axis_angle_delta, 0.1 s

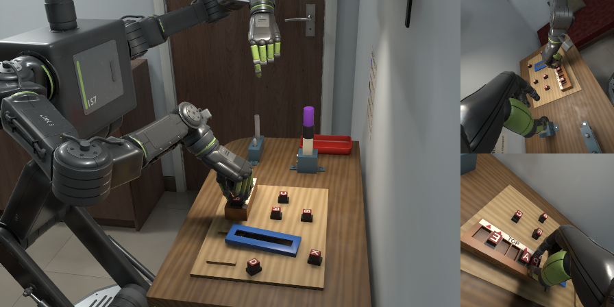R 455 -38 56, 1 0 -100, 99 14 1, 5, tips 15 32 124, 16 59 125, 6 45 62, -10 43 56, -22 41 51. L 427 217 283, 0 1 -100, -34 94 1, 20, tips 15 -22 124, 15 -71 125, 7 -43 74, -10 -40 66, -21 -39 60. Base. Camera 807 -883 625, -35 82 -44, 93 37 -5

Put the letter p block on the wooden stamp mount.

right position: 0.1 0.0 0.1; gripper: 0.5; thumb: 0.0 -0.1 0.0; index: 0.0 0.1 0.0; middle: 0.0 0.0 0.0; ring: 0.0 -0.1 0.0; little: 0.1 0.0 0.0
left position: 0.0 0.0 0.0; index: 0.0 0.0 0.0; middle: 0.0 0.0 0.0; ring: 0.0 0.0 -0.1; little: -0.1 0.0 -0.1
base: 0.0 0.0 0.0
